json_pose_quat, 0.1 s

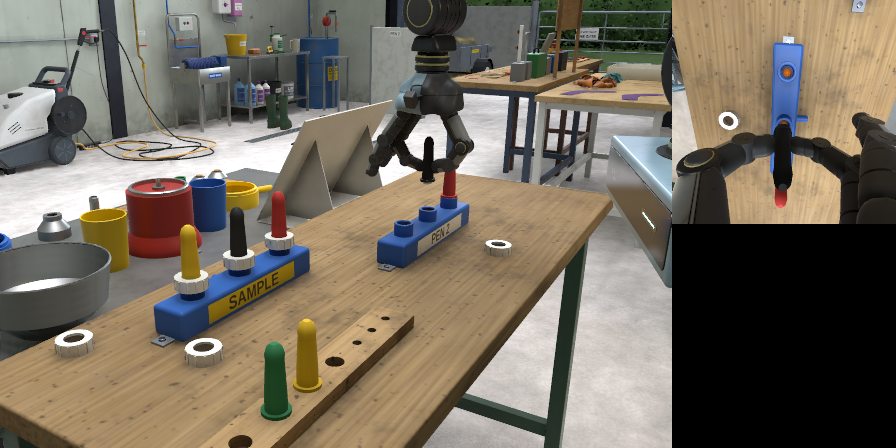R 442 -332 144, 0 1 -100, 94 -33 0, 14, tips 0 -22 157, 30 97 176, 0 16 159, -30 108 170. Base. Camera 349 837 425, 21 -93 -31, -98 -22 0
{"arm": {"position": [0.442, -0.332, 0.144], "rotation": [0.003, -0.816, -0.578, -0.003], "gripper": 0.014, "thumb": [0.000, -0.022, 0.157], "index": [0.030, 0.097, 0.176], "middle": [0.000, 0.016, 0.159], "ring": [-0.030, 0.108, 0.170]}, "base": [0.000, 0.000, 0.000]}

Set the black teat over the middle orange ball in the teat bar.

{"arm": {"position": [0.439, -0.345, 0.127], "rotation": [0.000, -0.816, -0.578, -0.001], "gripper": 0.000, "thumb": [0.000, -0.016, 0.155], "middle": [0.000, 0.007, 0.155]}}
